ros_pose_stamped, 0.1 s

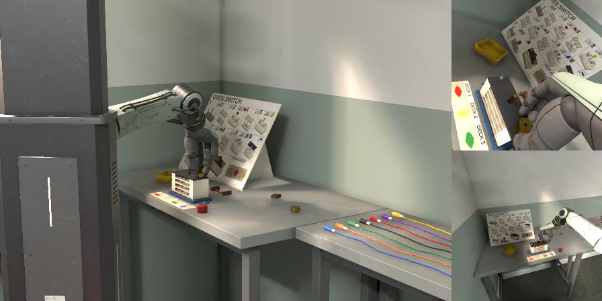R 404 -258 92, 0 0 -100, 96 -29 0, 31, tips 19 31 149, 30 81 150, 8 81 150, -13 48 80. Base. Camera -1643 -488 545, 98 7 -19, 7 -100 0
pose: {position: {x: 0.4039, y: -0.2585, z: 0.0922}, orientation: {x: 0.804, y: 0.595, z: 0.002, w: 0.002}}
gripper: {position: 0.0315}
thumb: {thumb_x: 0.0190, thumb_y: 0.0306, thumb_z: 0.1488}
index: {index_x: 0.0303, index_y: 0.0815, index_z: 0.1504}
middle: {middle_x: 0.0080, middle_y: 0.0809, middle_z: 0.1498}
ring: {ring_x: -0.0131, ring_y: 0.0485, ring_z: 0.0795}
base: {forward: 0.0000, left: 0.0000, turn_left: 0.000}

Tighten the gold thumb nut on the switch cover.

pose: {position: {x: 0.4040, y: -0.2597, z: 0.0921}, orientation: {x: 0.777, y: 0.629, z: 0.002, w: 0.001}}
gripper: {position: 0.0208}
thumb: {thumb_x: 0.0190, thumb_y: 0.0366, thumb_z: 0.1488}
index: {index_x: 0.0303, index_y: 0.0745, index_z: 0.1504}
middle: {middle_x: 0.0080, middle_y: 0.0759, middle_z: 0.1498}
ring: {ring_x: -0.0131, ring_y: 0.0485, ring_z: 0.0796}
base: {forward: -0.0001, left: 0.0000, turn_left: 0.000}
